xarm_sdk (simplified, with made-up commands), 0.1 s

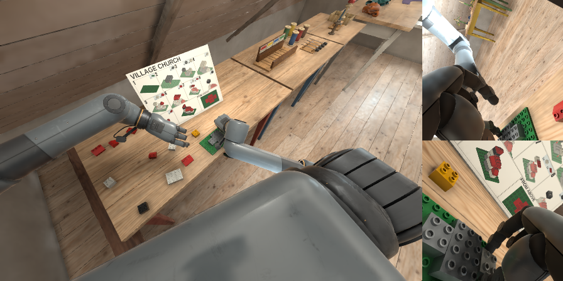R 469 -270 33, 15 -31 -94, 99 11 12, 14, tips 16 24 123, 25 65 125, 6 45 64, -14 43 56. L 436 -53 148, 18 -51 -84, 85 52 -13, 36, tips 17 -11 124, 27 -82 125, 6 -44 75, -13 -40 66. Camera 113 -30 603, 49 -23 -84, -43 -90 0
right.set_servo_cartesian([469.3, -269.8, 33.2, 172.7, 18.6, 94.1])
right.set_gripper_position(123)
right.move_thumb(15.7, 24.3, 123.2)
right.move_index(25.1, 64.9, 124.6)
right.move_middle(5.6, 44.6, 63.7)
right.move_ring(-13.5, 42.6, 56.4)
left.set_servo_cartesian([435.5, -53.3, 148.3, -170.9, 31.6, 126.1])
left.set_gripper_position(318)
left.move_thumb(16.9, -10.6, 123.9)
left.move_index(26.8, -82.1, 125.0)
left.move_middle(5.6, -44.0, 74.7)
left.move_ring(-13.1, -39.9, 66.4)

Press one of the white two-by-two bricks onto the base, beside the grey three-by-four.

right.set_servo_cartesian([469.3, -269.7, 32.8, 172.7, 18.6, 94.2])
right.set_gripper_position(2)
right.move_thumb(21.5, 49.6, 115.1)
right.move_index(23.1, 38.9, 113.7)
right.move_middle(5.6, 44.7, 63.7)
right.move_ring(-13.4, 42.6, 56.3)
left.set_servo_cartesian([435.6, -53.3, 148.2, -170.9, 31.6, 126.1])
left.set_gripper_position(320)
left.move_thumb(16.3, -10.3, 124.0)
left.move_index(27.2, -82.3, 125.0)
left.move_middle(5.6, -44.1, 74.9)
left.move_ring(-13.3, -40.0, 66.1)
